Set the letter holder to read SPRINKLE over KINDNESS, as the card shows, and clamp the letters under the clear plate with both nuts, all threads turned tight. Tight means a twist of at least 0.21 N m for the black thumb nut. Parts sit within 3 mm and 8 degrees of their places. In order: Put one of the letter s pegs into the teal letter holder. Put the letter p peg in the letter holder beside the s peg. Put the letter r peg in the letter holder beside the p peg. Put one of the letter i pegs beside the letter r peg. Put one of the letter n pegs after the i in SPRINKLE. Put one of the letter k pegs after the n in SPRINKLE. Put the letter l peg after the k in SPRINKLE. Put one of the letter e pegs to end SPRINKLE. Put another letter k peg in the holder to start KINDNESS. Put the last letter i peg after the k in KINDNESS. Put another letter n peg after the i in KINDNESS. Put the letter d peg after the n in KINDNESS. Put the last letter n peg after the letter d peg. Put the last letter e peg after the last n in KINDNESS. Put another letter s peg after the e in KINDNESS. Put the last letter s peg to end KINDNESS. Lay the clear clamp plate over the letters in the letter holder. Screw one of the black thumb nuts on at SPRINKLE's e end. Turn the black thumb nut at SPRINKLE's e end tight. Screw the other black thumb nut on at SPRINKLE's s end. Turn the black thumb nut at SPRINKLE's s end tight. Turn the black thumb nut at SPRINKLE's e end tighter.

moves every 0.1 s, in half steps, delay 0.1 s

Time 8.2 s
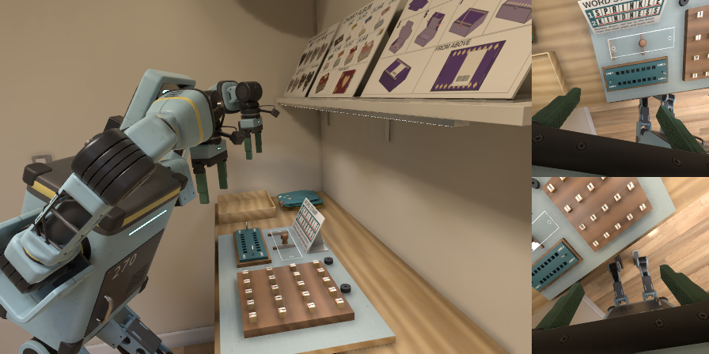C514 R463559452500600500474500403110e438524382 L486554547501600501474501403110e422515586

hold
B500502504
B500507513
B500514525
B499521536
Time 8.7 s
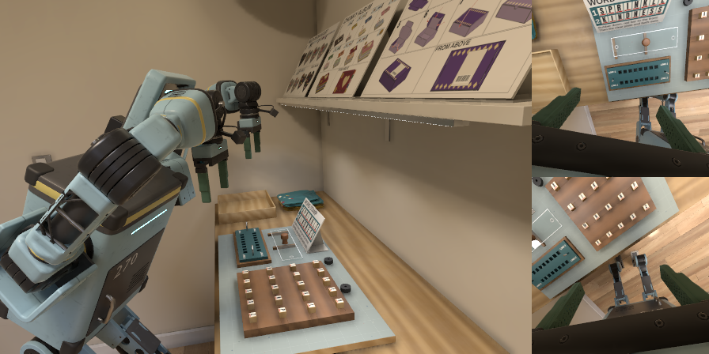C514 R464559455501600501477501403110e439524385 L484554551500600501477501403110e420515588

B498526546
B498530553
B498532557
B498533559
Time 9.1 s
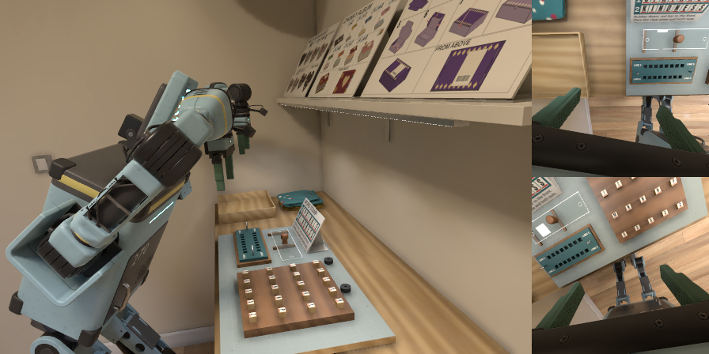C514 R468559481500600500491500400110e453524405 L474554578500600501491501400110e406515604

B498532558
B498529554
B498526547
B499521538
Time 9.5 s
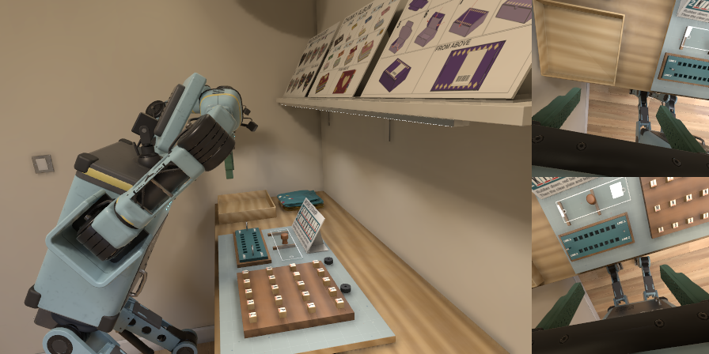C514 R467559514500600500510500401110e467524440 L454554611500600500510500401110e380515624

B500515527
B500508515
hold
hold
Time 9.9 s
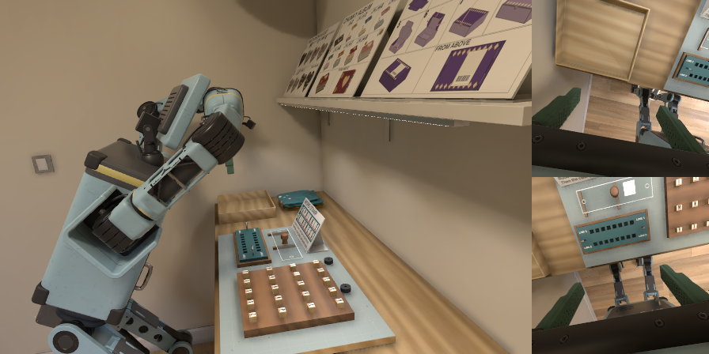C514 R466559523500600500516500401110e470524449 L448554619500600500516500401110e373515629

hold
hold
hold
hold
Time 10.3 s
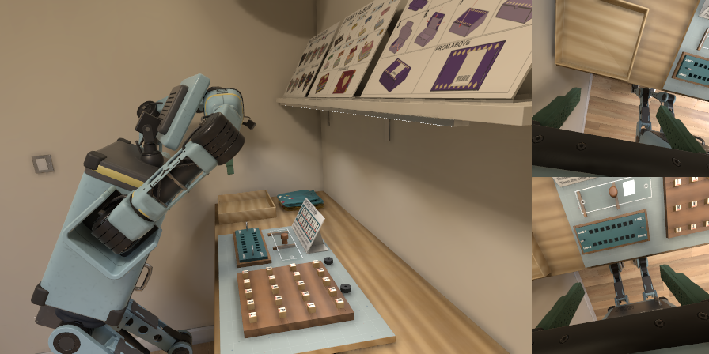C514 R466559523500600500515500401110e470524448 L448554618500600501516501401110e373515628

hold
R503510482500492500460
R506520464500482500460
R511530447500472500460
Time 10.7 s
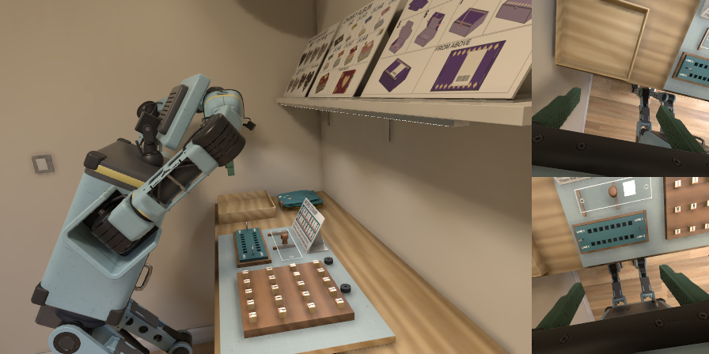C514 R466561519500600500522500402094e472526445 L448554618500600501516501401110e373515628

R512536435500466500460
R513538429500464500460
R513540429500464500466
R513540429500464500500e505540430
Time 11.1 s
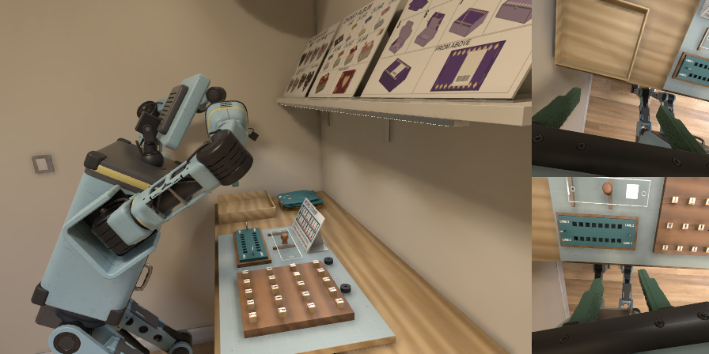C514 R469570504501600501547500412037e475536430 L448554618500600501516501401110e373515628

R513538429500464500500e499540431
R513538431498464502500e498544435
R513540431498464502500e494546434
R513540431500464500500e487544431
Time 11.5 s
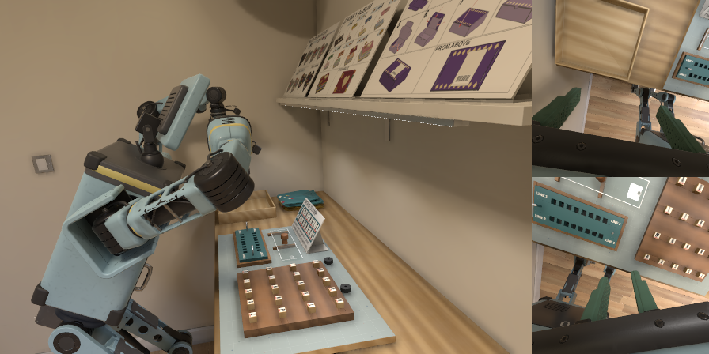C514 R472579488500600501570500428032e475545415 L448554618500600501516501401110e373515628

R513540429500464500500
R513538429500464500500
R513538431500464500500
R513540431498462500500
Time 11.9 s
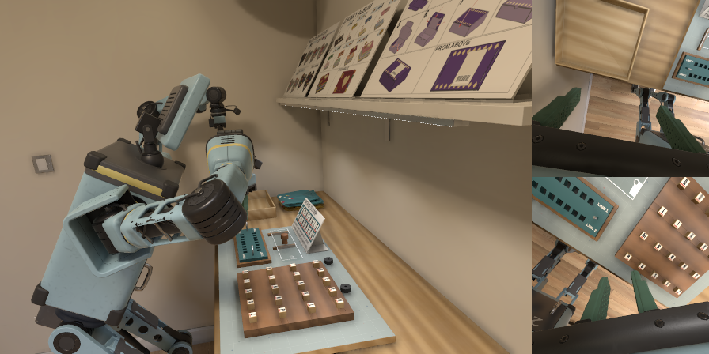C514 R475587473500600501587500450032e470556399 L448554618500600501516501401110e373515628

R513540431498462500500
R513540431500464500500
R515540432500464500500
R513540431500464500500e446528445
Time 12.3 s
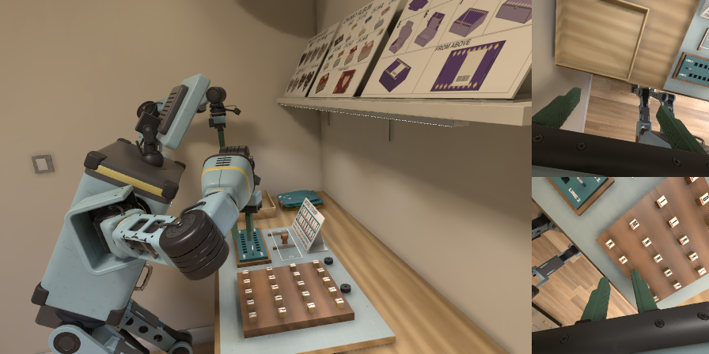C514 R477595459500600501596500473032e463563389 L448554618500600501516500401110e373515628

R513542431500464498500e442522446
R512546435500464498500
R512550437498464500500
R511556443498470500500
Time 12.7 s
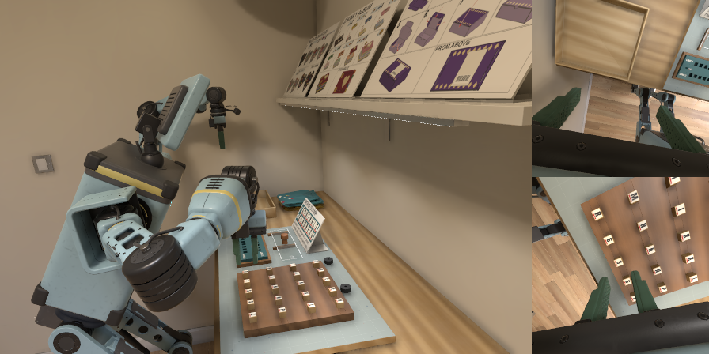C514 R480605445500600501600500500032e450569378 L448554618500600501516501401110e373515628

R510560451500478500500
R507554467500488500500
R503542482
R501522494
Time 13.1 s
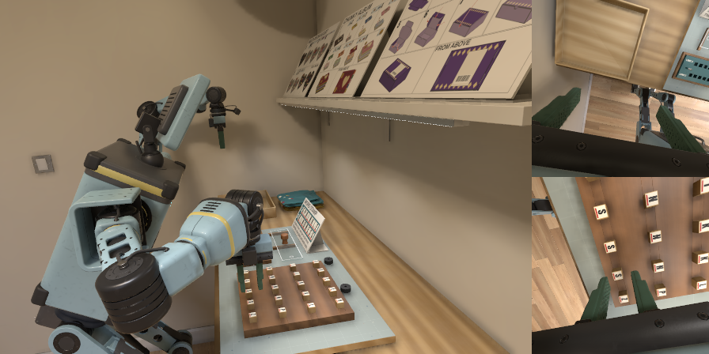C514 R482618435500600500599500515032e440574372 L448554618500600501516501401110e373515628

R500506500500500498500
hold
hold
R495522495
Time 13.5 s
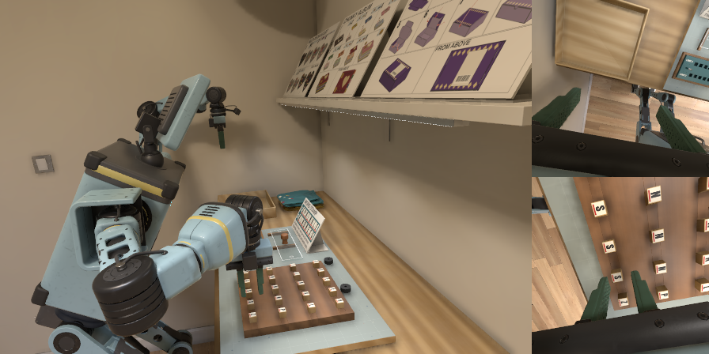C514 R482619435501600501599499515032e440575371 L448554618500600501516501401110e373515628

R489542492500502500500
R491538494
R498522498
R500510500
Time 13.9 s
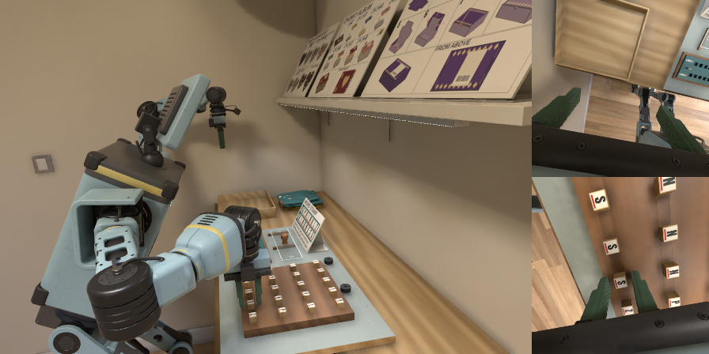C514 R481626434501600500599499514032e437576370 L448554618500600501516501401110e373515628

R500504500
hold
R500500500500500500468
hold
hold
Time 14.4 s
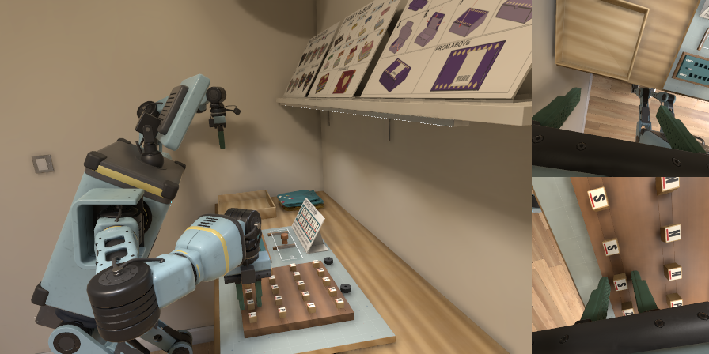C514 R481627434501600500599499514032e437576370 L448554618500600501516501401110e373515628

hold
R500498500
R500488500
R500476500
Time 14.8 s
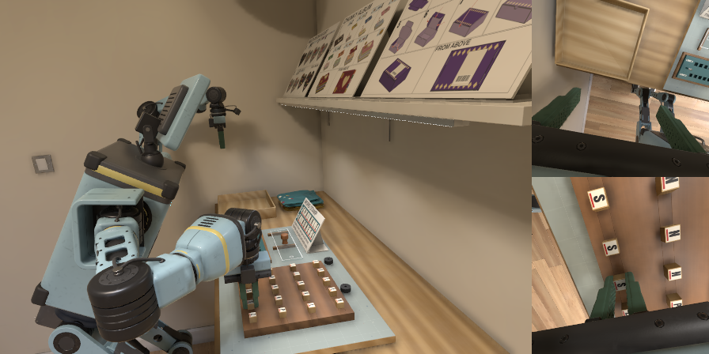C514 R481627434501600500599499514016e437576370 L448554618500600501516501401110e373515628

R500460500
R501446504
R500442522
R499446544e548482526
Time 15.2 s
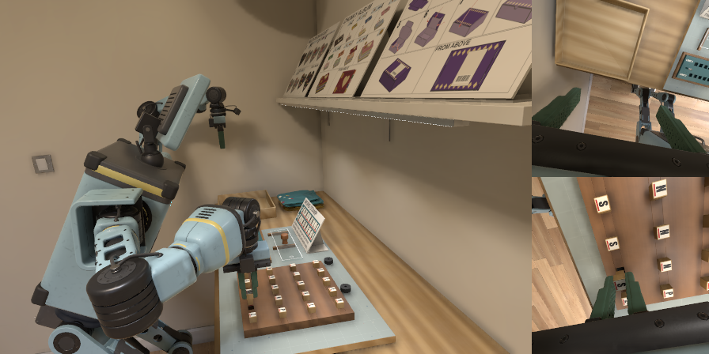C514 R481617435501600501599499513016e440574372 L448554618500600501516501401110e373515628

R498462573e570482542
R497478595e584486554
R495492605
R497496607
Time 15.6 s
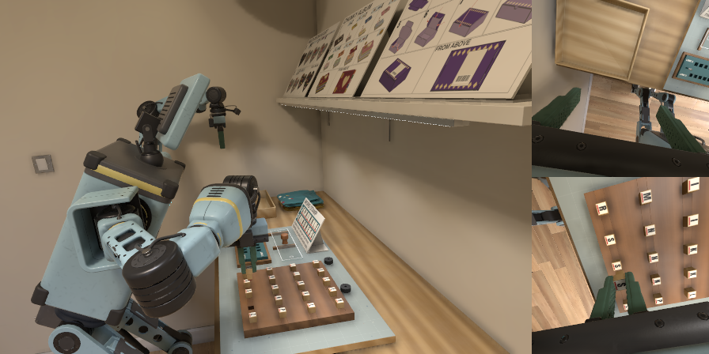C514 R480609452501600500599499514016e458571383 L448554618500600501516501401110e373515628

R497498605
R497500605
R497502605e565488598
R497502605500498500500e557490596
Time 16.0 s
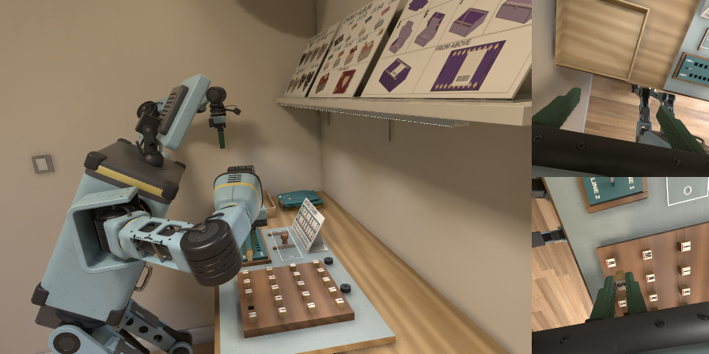C514 R480609475501600500599499514016e475569403 L448554618500600501516501401110e373515628

R495500605e549490599
R495500605e541492600
R497500605e532490602
R497500605
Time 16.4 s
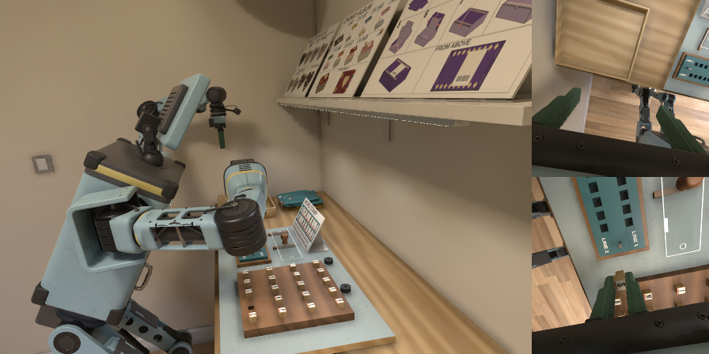C514 R479609499500600500599500515016e484567426 L448554618500600501516501401110e373514628

R497500605
R497502605500498500500
R497500605
R497500605e494490598
